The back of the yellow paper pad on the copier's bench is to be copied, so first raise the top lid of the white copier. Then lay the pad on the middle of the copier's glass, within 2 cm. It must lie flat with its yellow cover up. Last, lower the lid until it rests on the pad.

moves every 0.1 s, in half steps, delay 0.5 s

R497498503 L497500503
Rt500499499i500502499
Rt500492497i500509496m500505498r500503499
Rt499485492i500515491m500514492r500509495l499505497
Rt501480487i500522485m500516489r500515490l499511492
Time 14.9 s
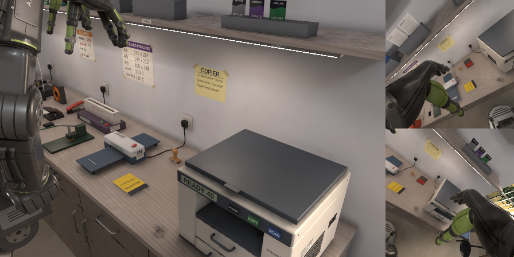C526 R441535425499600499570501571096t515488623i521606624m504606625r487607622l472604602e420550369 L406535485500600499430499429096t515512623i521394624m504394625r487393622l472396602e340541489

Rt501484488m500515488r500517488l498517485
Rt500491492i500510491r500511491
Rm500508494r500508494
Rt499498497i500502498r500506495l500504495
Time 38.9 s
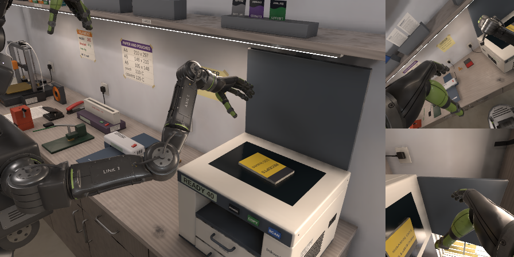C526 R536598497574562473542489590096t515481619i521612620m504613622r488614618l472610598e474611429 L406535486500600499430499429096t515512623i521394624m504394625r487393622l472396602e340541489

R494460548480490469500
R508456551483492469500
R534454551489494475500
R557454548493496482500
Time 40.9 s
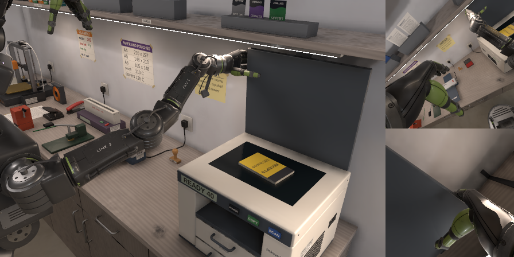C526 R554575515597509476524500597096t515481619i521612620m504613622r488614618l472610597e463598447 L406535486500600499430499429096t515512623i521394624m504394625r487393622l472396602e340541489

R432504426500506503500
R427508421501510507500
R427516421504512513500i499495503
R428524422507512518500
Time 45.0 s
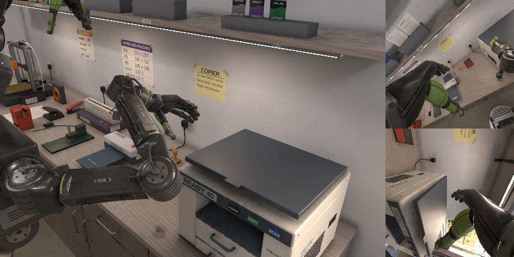C526 R489606465569564466544500590096t515481619i521613620m504613622r488614618l472611598e477607401 L406535485500600500430499429096t515512623i521394624m504394625r487393622l472396602e341541489

hold
R496498501
hold
hold
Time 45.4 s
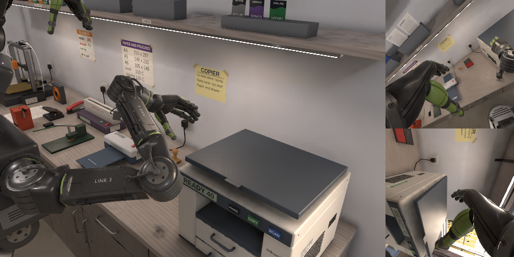C526 R489606465569564466544500590096t515481619i521613620m504613622r488614618l472611598e477607401 L406535486500600499430499429096t515512623i521394624m504394625r487393622l472396602e340541489

hold
hold
hold
hold
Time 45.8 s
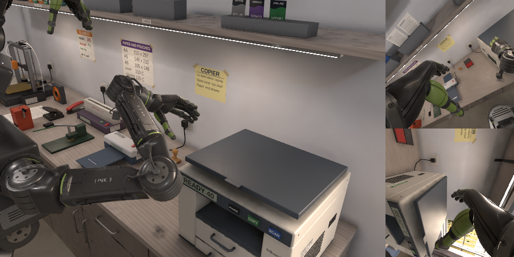C526 R489606466569564466544500590096t515481619i521613620m504613622r488614618l472611598e477607402 L406535486500600499430499429096t515512623i521394624m504394625r487393622l472396602e340541489

hold
hold
hold
hold
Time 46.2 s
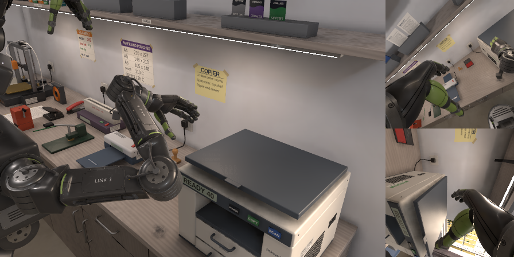C526 R489606466569564466544500590096t515481619i521613620m504613622r488614618l472611598e477607402 L406535486500600499430499429096t515512623i521394624m504394625r487393622l472396602e340541489

done
